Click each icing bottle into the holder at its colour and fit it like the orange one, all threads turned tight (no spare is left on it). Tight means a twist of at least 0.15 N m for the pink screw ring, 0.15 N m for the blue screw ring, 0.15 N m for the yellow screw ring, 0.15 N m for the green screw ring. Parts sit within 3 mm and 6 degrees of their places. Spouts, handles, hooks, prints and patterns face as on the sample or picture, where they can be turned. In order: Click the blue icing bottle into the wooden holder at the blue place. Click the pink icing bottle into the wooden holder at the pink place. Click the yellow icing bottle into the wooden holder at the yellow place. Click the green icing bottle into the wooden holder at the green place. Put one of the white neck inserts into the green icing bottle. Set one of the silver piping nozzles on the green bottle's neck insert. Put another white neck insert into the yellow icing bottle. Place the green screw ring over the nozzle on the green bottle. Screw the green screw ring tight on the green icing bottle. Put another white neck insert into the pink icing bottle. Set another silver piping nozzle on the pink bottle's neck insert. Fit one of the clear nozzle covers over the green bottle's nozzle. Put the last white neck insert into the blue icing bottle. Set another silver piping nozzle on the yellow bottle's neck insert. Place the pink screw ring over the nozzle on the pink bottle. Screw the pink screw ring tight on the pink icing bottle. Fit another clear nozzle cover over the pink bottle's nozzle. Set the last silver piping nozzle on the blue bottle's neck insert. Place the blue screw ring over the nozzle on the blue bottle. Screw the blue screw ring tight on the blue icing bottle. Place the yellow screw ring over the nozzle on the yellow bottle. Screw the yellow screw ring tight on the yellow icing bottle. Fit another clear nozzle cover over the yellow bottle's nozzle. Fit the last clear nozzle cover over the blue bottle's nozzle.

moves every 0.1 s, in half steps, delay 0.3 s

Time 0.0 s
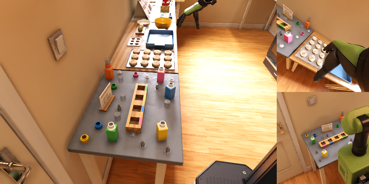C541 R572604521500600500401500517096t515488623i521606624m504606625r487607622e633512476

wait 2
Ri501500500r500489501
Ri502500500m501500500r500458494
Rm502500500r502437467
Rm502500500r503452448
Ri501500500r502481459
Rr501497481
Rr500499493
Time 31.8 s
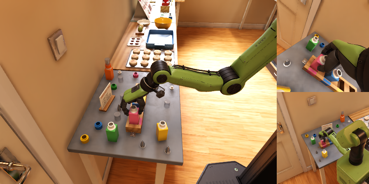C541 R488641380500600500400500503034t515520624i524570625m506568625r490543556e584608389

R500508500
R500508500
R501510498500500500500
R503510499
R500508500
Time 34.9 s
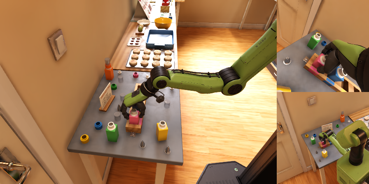C541 R489647380500600500400500502045t515514624i524575625m507573625r490543556e585609389

R504436497r500499505
R519438487500496500500r500499504
R541454475500490500500
R568472460501484498500t500501500
R589484450501478498500
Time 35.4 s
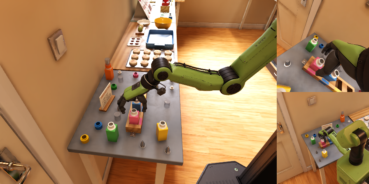C541 R490635379500600500400500501071t515504624i524589625m507589625r490540565e584608388

R594494448500476500500
R586504450500478500500
R562518463498484499500
R538528476
R517524488498496499500
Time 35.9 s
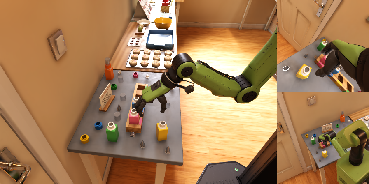C541 R509630369499600501401499485070t515504624i524589625m507589625r490540566e596614382

R504516495
hold
hold
hold
hold
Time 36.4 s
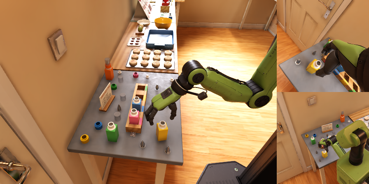C541 R517635364499600500402499479070t515504624i524589625m507589625r490540566e606616378

hold
R501512498t500506500i500494500m500495500
R504526497
R505538498501500498500t500505500i500494500m500495500
R503544499t500505500i500494500m500495500
R500540500t500505500i500494500m500495500
R500532500t500504500i500495500m500495500
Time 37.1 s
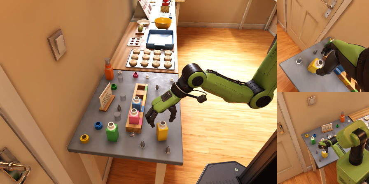C541 R517639364500600500402500479060t515509624i524584625m507585625r490540566e608617378

R500520500t500504500i500495500m500495500
R500510500t500504500i500495500m500495500
R500504500t500504500i500496500m500496500
Rt500504500i500496500m500496500
Rt500499500i500496500m500496500
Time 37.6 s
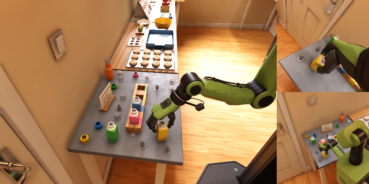C541 R517648364500600500402500479044t515516624i524575625m507576625r490540566e610617378

R500500500i500496500m500496500
Ri500501500m500496500
Rm500496500
Rm500496500
Rt501508499i499496499m500498499
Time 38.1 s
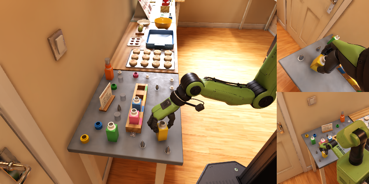C541 R517648364500600500402500479039t515516624i524570625m507570625r490540566e611617378

Rt502523496i499489498m499492497r500500498
Rt503534490i498484496m499487494r500500497
Rt503534489i498484495m499484493r500500497
Rt503534489i498482495m499482493r500500497
R500498500t502533489r500500497
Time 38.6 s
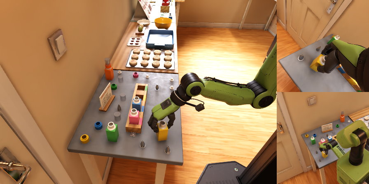C541 R517648364500600500402500479034t515520624i524570625m506568625r490540564e611617378

R500492500r500500497
R500482500r500501497
R500466500
R500454500
R500448500t503534489r500501498
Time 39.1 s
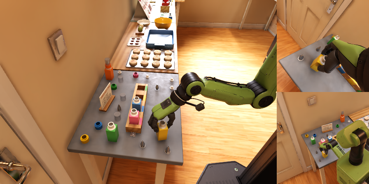C541 R517646364500600500402500479033t515520624i523569625m506568625r490541559e610617378

R501448498500498500500
R499460497
R500476500
R500488500
hold
